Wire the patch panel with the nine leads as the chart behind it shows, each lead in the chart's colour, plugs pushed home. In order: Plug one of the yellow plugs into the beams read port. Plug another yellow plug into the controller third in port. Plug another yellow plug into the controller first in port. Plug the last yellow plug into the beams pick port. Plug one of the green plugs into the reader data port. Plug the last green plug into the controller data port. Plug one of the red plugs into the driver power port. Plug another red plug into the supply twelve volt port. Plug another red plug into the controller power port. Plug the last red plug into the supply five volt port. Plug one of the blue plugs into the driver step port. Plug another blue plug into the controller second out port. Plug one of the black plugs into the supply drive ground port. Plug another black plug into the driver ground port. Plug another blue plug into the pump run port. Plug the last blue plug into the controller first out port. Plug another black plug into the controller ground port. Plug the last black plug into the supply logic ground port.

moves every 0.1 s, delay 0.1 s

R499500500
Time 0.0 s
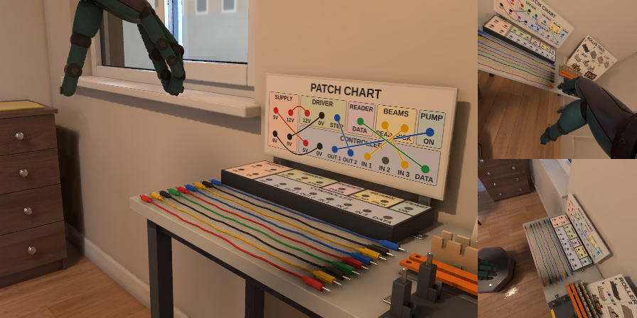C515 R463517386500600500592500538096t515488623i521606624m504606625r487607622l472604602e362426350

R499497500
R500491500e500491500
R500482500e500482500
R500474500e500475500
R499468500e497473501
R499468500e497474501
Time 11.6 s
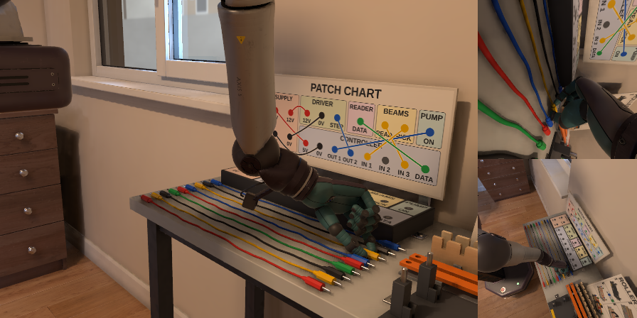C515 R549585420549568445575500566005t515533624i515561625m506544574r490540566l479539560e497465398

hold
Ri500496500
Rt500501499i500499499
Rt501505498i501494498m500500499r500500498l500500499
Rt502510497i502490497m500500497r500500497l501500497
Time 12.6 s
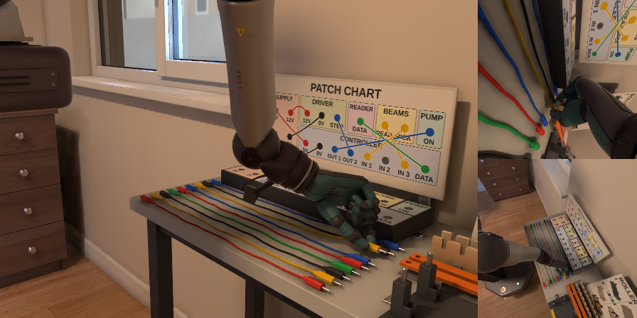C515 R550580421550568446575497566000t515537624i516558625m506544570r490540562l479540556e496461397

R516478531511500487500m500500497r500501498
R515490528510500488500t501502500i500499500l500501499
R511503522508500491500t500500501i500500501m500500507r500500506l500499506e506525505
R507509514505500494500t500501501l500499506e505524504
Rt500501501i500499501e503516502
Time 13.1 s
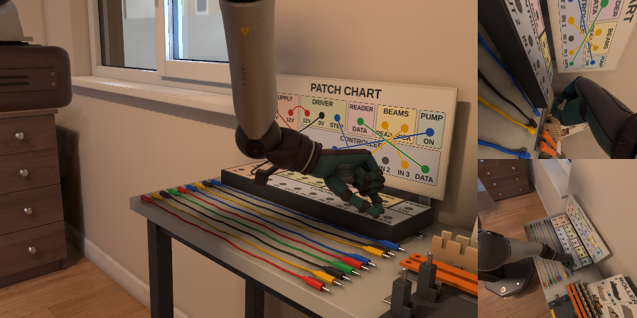C515 R557573434561566456573475563000t515541624i516555625m507544571r490540563l479539557e497466399

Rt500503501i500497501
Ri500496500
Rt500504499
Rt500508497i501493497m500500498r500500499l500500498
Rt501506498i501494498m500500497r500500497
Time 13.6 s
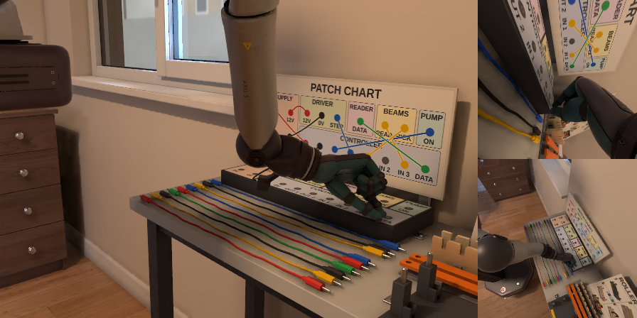C515 R558575435562566457572472563000t515541625i516554626m507544574r490540566l479539560e497467399

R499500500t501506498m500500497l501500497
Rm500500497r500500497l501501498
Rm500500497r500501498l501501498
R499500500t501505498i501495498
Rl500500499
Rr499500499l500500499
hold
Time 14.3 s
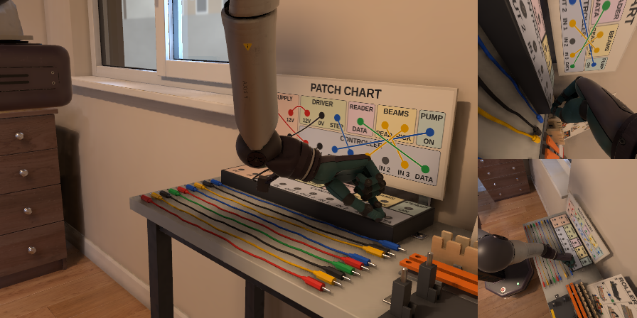C515 R558575435562566457572472563000t515542624i517553626m507544568r490541561l479540555e497467399

R498498499499500500500t500504499i501496499
R494494492496502503500t500500499i500499500m500500501r500500501l500500501
R490491484492504507500t500494500i499505500m500499504r500500502l500500502
R487496475489503510500t500489500i499509500m500500505r500501504l500500503
R486505471488500513500m500500504
R488515474490496513500r500500502l500500502e497491493
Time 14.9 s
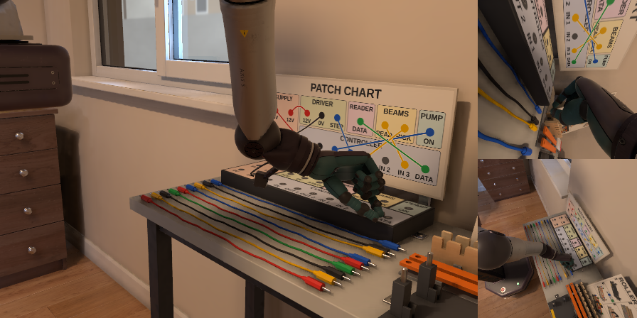C515 R555573430557566450576482563000t515537624i516557626m507543572r490541563l478540557e496462400

R492518481493494511500t500498500r500499501
R495515489496495507500r500499501
Rt500501500r500499501l501499501
hold
hold
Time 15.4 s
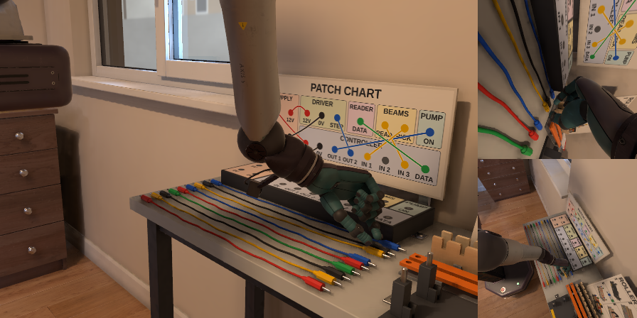C515 R552580422550568447573500568007t515531624i516563626m507544574r490540565l478539559e496460398

R490501505500499500500
R481504509500497500500
R482508509
R490511504
R497509501
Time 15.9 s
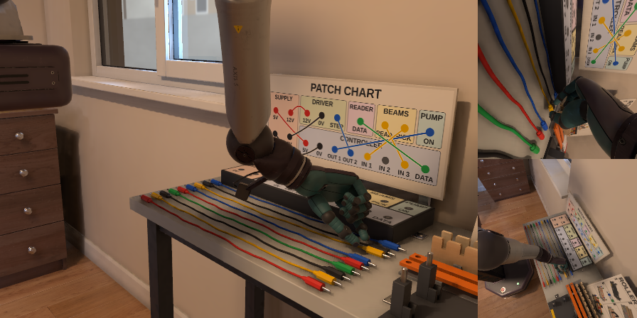C515 R547582425552568448571500570006t515532624i516563626m507544574r490540566l479539560e496462399

R499506500
R501502502
R504500503
R506500504
R506499504i499500500e500501498
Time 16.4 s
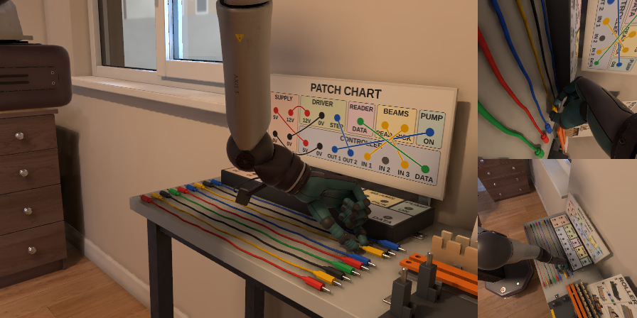C515 R548584426551568448571500570006t515532624i516562626m507544574r490540566l479539560e497464400

R504499503e500501497
R501499501i500499500e500501498
R498500497e500500498
R496500494
R496500494
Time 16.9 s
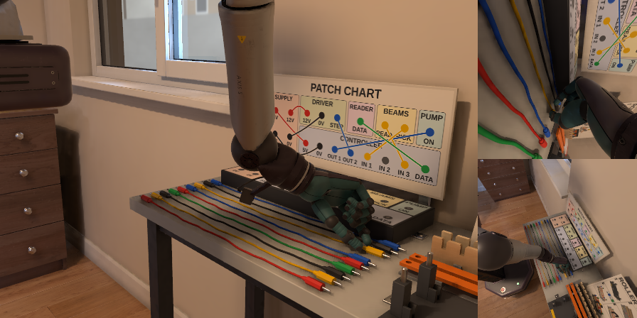C515 R549584426551568448571500570006t515532624i516562626m507544574r490540566l479539560e497464399

R497499496
R501499496
R505499494
R507499492
R507499492
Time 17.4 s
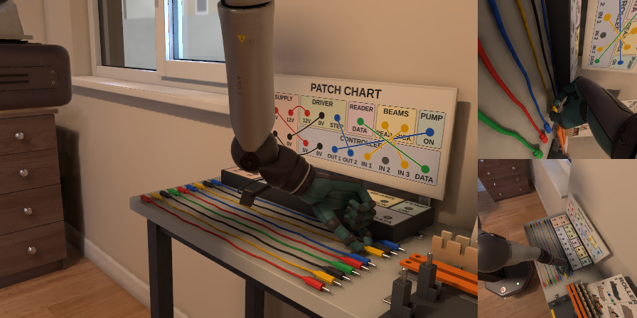C515 R550584423552568448571500570006t515532624i516562626m507544574r490540566l479539560e497464398

R505501494
R502502497
R500503499
hold
hold
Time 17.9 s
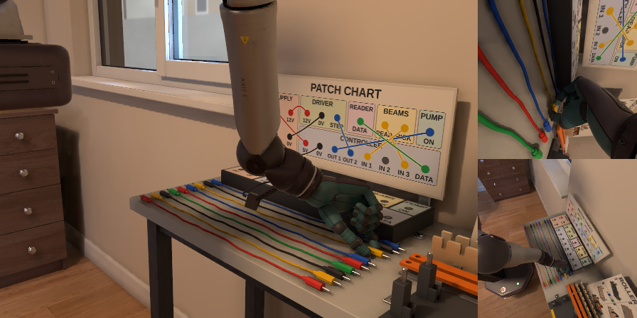C515 R551585422552568448571500570005t515532624i515561626m507544574r490540566l479539560e497465397

Rt500505500i501494500
hold
Ri501493500
Rt501501499i501495498
Rt501506498i502491497m500500499r500500499l500500499
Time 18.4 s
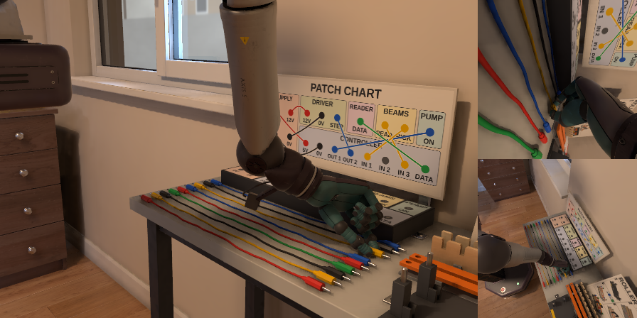C515 R552584422552568448571500571001t515535625i516558627m507544574r490540566l479539560e497465397

Rt501510496i502488495m500500497r500500497l500500497
R498500499t501512496i502487495l501500497
R498496499m500500497r500500497
R498493499m500500497r500500497l501501497
R499492500t501509498i502490497m500500497
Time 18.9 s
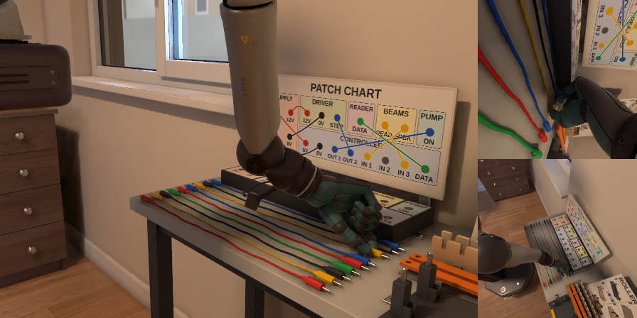C515 R551584422552568448571500570000t515536624i516557626m507544570r490540562l479539557e497464397

Rt501506498i501493498m500500497r500500497l500500498
Rt501505499i501495499m500500497r500501498l500501498
R499499500l500501499
Ri501494498r500502499
R499498500
